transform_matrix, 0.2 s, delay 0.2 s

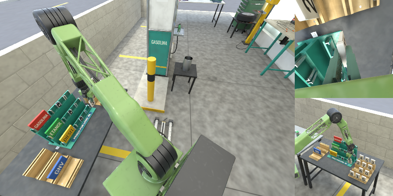R 838 -44 131, 0 0 -100, -88 -48 0, 12. Base. Camera -8 136 966, 44 -50 -75, -75 -66 0
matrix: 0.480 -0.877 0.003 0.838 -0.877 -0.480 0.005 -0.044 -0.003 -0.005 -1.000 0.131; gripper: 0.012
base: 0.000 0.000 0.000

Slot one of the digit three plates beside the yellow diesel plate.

matrix: 0.480 -0.877 0.001 0.820 -0.877 -0.480 0.008 0.046 -0.006 -0.005 -1.000 0.139; gripper: 0.007
